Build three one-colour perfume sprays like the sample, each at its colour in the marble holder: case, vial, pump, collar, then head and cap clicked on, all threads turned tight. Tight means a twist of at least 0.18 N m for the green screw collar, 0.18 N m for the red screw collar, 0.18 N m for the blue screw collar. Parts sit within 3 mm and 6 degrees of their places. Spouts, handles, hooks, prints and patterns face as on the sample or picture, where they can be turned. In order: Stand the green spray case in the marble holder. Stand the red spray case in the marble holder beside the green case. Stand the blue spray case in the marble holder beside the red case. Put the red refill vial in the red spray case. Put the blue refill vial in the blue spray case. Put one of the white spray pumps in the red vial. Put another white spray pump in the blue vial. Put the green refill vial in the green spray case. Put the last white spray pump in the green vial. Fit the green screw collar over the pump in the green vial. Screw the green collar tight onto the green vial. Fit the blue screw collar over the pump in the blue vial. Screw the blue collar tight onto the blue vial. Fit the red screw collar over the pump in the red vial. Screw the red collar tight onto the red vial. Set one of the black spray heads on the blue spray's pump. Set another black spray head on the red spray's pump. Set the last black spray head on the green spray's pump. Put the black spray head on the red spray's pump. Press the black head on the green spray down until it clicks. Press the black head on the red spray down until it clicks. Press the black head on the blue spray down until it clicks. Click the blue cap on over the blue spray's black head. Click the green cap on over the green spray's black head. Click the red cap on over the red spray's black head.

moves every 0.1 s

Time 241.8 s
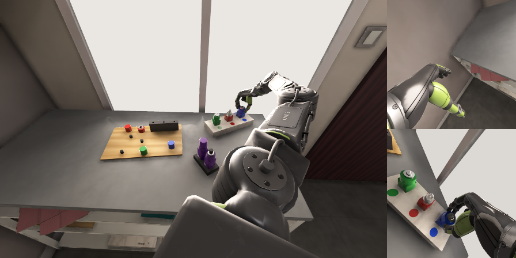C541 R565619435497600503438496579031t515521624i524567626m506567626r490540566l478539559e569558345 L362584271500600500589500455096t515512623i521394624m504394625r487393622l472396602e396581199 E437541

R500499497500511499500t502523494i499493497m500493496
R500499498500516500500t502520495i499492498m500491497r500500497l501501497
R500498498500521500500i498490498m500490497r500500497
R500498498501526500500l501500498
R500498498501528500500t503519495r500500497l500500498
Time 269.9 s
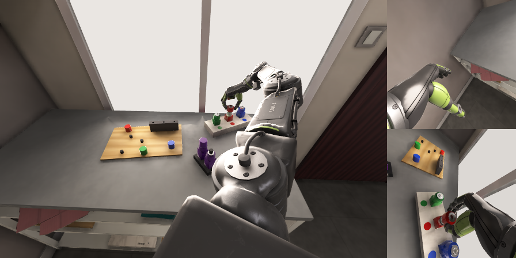C541 R546613427497600500404497529029t513524624i523568625m507569625r490543556l478541551e560552351 L362583271500600500589500455096t515512623i521394624m504394625r487393622l472396602e396581199 E437541

R501512497
R500506498
R500500498t503519495
hold
hold
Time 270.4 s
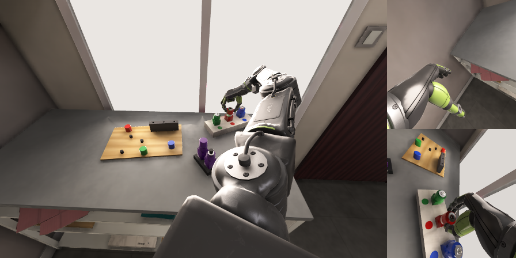C541 R546615427497600500404498529029t514524624i523568625m507569625r490543556l478541551e559553352 L362584271500600500589500455096t515512623i521394624m504394625r487393622l472396602e396581199 E437541

hold
hold
hold
R500497497
hold
hold
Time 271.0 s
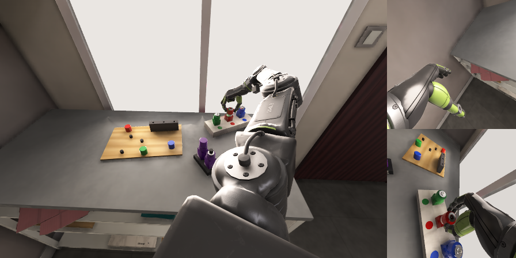C541 R546615427497600500404498529029t514524624i523568625m507569625r490543556l478541551e559553351 L362584271500600500589500455096t515512623i521394624m504394625r487393622l472396602e396581199 E437541

hold
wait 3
R499499498502500500500
R499500498503500500500t503519495
R500500498e506502497
R500500498501500500500e502504500
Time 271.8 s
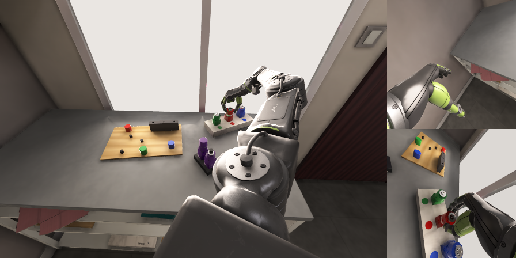C541 R546615427498600503404497529029t515523624i523568625m507569625r490543556l478541551e562552350 L362583271500600500589500455096t515512623i521394624m504394625r487393622l472396602e396580199 E437541

R500500498e500503501
R499500498e500503500
R499500498
R500500498
R500500498
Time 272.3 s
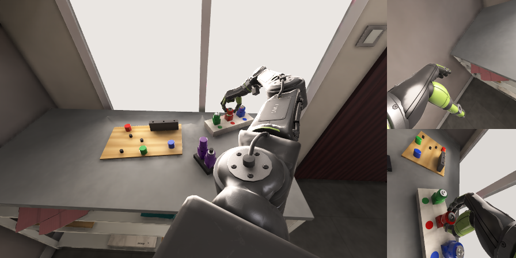C541 R546616427498600503404497529029t515523624i523568625m507569625r490543556l478541551e562553350 L362582271500600500589500455096t515512623i521394624m504394625r487393622l472396602e396580199 E437541

R500501498
hold
hold
hold
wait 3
R500499498500513500500
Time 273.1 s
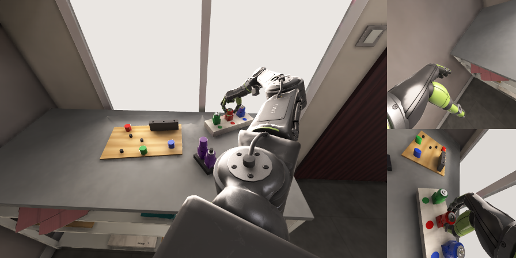C541 R546617427498600503405497531029t515523624i523568625m507568625r490543556l478541551e562553350 L362583271500600500589500455096t515512623i521394624m504394625r487393622l472396602e396580199 E437541

R500499498501527500500e536494475
R500499497501532500500
R500500498501534500500
R500500498501536500500
R500500498501534500500
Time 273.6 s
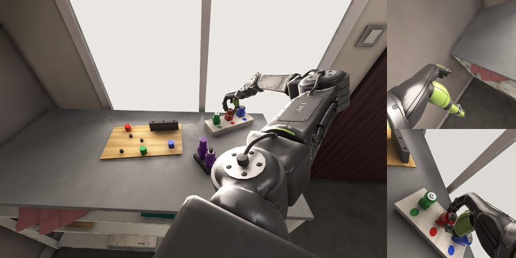C541 R546617427500600504442497581029t515523624i523568625m507569625r490543556l478541551e576544338 L362582271500600500589500455096t515512623i521394624m504394625r487393622l472396602e396580199 E437541

R500500497500528500500
R501500498500524500500e490475503
R501500498500522500500e486476505
R501500497500522500500e481476508
R501501497500521500500e478478510
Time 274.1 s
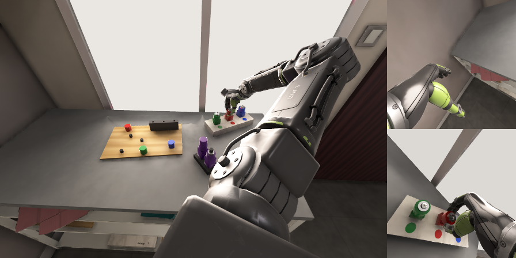C541 R547616427501600504478496597029t515523624i523568625m507569625r490543556l478541551e569529339 L362583271500600500589500455096t515512623i521394624m504394625r487393622l472396602e396580199 E437541

R500501497499519500500e479483510
R500501497499518500500e488494507
R500502497500519500500e498504503
R501501497500524500500t504519495m499489496e502510503
R501501498499535499500
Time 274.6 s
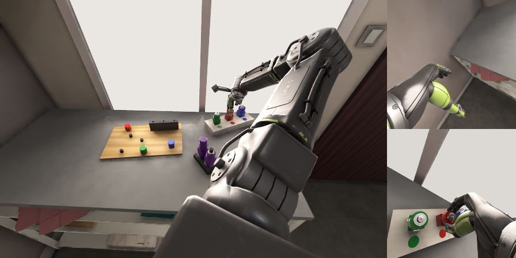C541 R547616427502600503523496597029t515524624i523568625m507569625r490543556l478541551e565525342 L362582271500600500589500455096t515512623i521394624m504394625r487393622l472396602e396580199 E437541

R500501499499544499500
R500500500500547499500
R500500500500547499500
R500499500500548499500
R501499499500540499500
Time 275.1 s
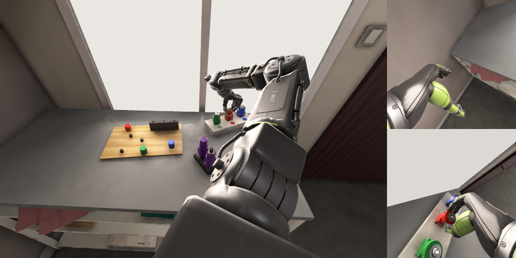C541 R547617427504600500589497545029t516523624i523568625m506568625r490543556l478541551e558540351 L362582271500600500589500455096t515512623i521394624m504394625r487393622l472396602e396580199 E437541

R501499498500521500500
R501499497500506500500
hold
hold
hold
Rt501519495m500491496
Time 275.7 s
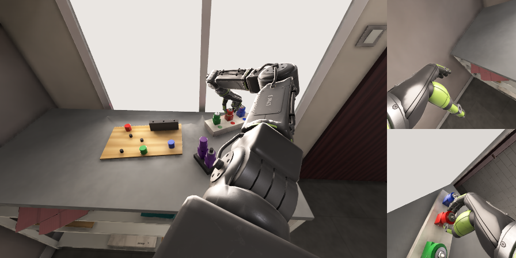C541 R547617427504600499594497535029t516523624i523568625m506568625r490543556l478541551e556545353 L362582271500600500589500455096t515512623i521394624m504394625r487393622l472396602e396580199 E437541

hold
hold
R500498499500499500500t500510498i500495499m500495499
R500498500500498500500t501500500i500499500m500500501
R500499500500498500500t500498500i500502500m500502500
R501499499500495500500t500496500i499504500m500504500
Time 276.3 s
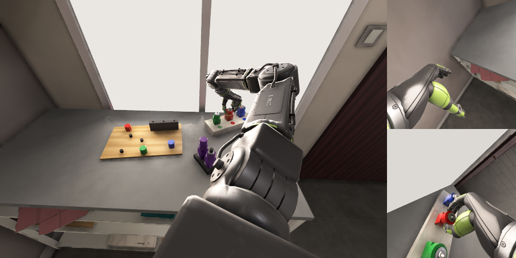C541 R547617427504600499593497537032t516521624i524569625m507569626r490543556l478541551e556545353 L362582271500600500589500455096t515512623i521394624m504394625r487393622l472396602e396580199 E437541

R501499498500478500500t500495500i500507500m500507500r500499502l500499501
R501499497500460500500t499495500i500507500m500507500r500496504l500498505
R501498496500452501500t499498500i500504500m500504500r500499505l500499504
R501498495500452501500r500499503l500499503
R501499496500456501500r500501505l501499505
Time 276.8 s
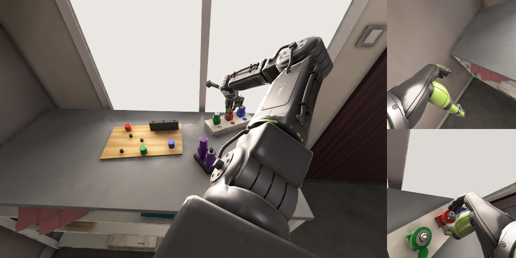C541 R547617427504600502548496588044t516517624i523576625m507577625r490541560l478540555e562529345 L362582271500600500589500455096t515512623i521394624m504394625r487393622l472396602e396580199 E437541

R500500497499460501500l501499504
R500499498500465501500l501500504
R500497500501472501500r500500502
R500496500501477500500
R500497500501479500500r500499501
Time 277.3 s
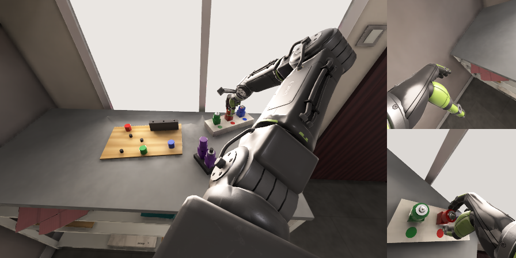C541 R547617427502600504489497599044t515517624i523576625m507577625r490541565l479539560e567526340 L362582271500600500589500455096t515512623i521394624m504394625r487393622l472396602e396580199 E437541

R499499499500479500500r500499501
R499499499500478500500
R499498499500476500500
R499498499500474499500
R498498499500473499500
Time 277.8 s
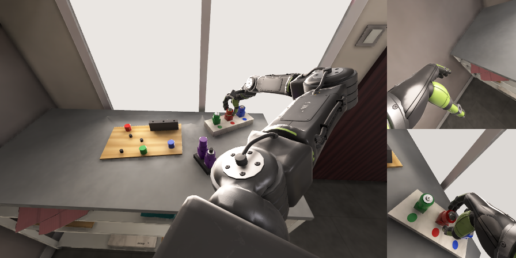C541 R547617427500600504453497588044t515517624i523576625m507577625r490540566l479539560e577544336 L362582271500600500589500455096t515512623i521394624m504394625r487393622l472396602e396580199 E437541

R499498500500468500500
R500498500500462500500
R499497500501467500500
R499497499501483500500
hold
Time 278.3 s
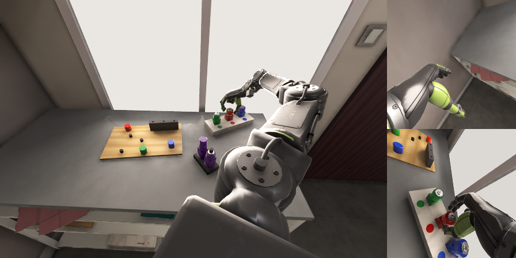C541 R546617427498600504412496548044t515517624i523576625m507577625r490540566l479539560e571555343 L362582271500600500589500455096t515512623i521394624m504394625r487393622l472396602e396580199 E437541

hold
hold
hold
hold
R500499500
